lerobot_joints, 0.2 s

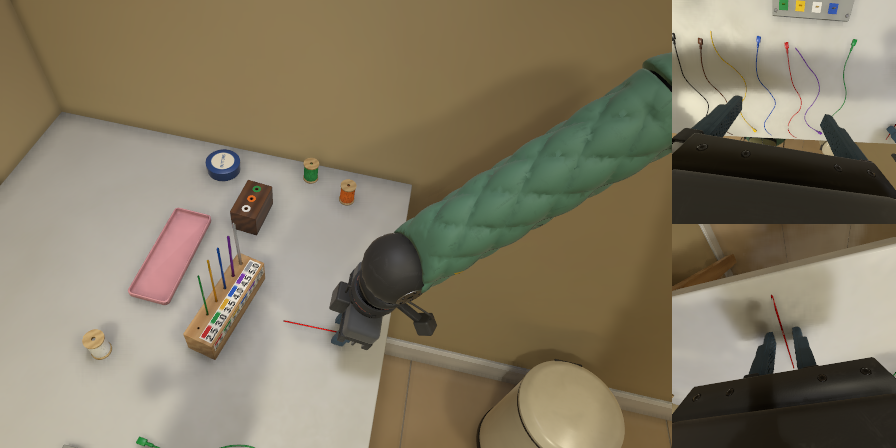R joints -19 133 -2 128 -79 35 33, 610 -436 14, 25 5 -97, -20 98 0, 25. L joints 103 26 -85 106 104 -97 81, 679 -41 184, 0 0 -100, 0 -100 0, 110. Torso joints 461. Camera 539 -90 753, 17 -58 -80, -93 -37 7
{"right_j1.pos": -18.7, "right_j2.pos": 132.6, "right_j3.pos": -2.1, "right_j4.pos": 128.4, "right_j5.pos": -78.7, "right_j6.pos": 34.5, "right_j7.pos": 33.4, "right_grip.pos": 22, "left_j1.pos": 102.8, "left_j2.pos": 25.8, "left_j3.pos": -84.6, "left_j4.pos": 105.7, "left_j5.pos": 103.8, "left_j6.pos": -97.2, "left_j7.pos": 81.3, "left_grip.pos": 100, "t1.pos": 461.4}

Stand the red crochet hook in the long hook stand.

{"right_j1.pos": -18.8, "right_j2.pos": 132.5, "right_j3.pos": -2.0, "right_j4.pos": 128.3, "right_j5.pos": -78.6, "right_j6.pos": 34.5, "right_j7.pos": 33.3, "right_grip.pos": 0, "left_j1.pos": 102.8, "left_j2.pos": 25.8, "left_j3.pos": -84.6, "left_j4.pos": 105.6, "left_j5.pos": 103.8, "left_j6.pos": -97.2, "left_j7.pos": 81.3, "left_grip.pos": 100, "t1.pos": 461.3}
